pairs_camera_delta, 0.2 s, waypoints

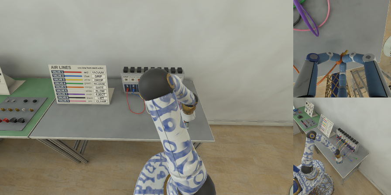R 257 162 783, 17 60 78, 77 42 -49, 9, tips 0 -14 134, 8 4 132, -11 9 135. Base. Head 0 48. Camera 1595, 0 -67 -74

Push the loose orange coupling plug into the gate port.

position x=+3 y=+11 z=-2 rotation rx=-1.2 ry=+1.0 rz=+1.8 grip=-9 thumb thumb_x=+0 thumb_y=+3 thumb_z=-2 index index_x=+0 index_y=+1 index_z=+0 middle middle_x=+3 middle_y=-4 middle_z=-3 | base forward=+0 left=+0 turn_left=+0.0
